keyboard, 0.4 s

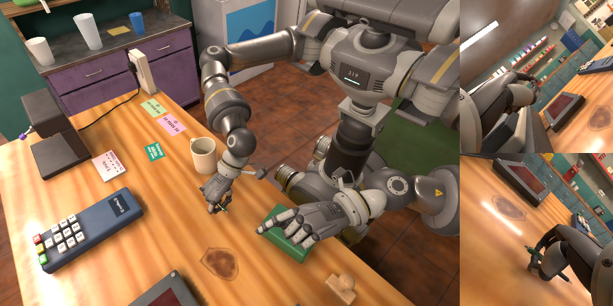R -58 618 377, 2 100 -3, -77 0 -64, 1, tips 15 28 90, 16 46 91, 5 37 53, -9 35 47, -18 35 43. L 72 452 211, -61 76 -21, 72 65 25, 0, tips 27 -66 79, 25 -92 102, 4 -34 54, -8 -32 50, -18 -32 46. Camera 1545, -4 72 69, 100 5 0

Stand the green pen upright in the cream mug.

R> a4 r80 w5 k6 e8 l4 x1 L> a2 w7
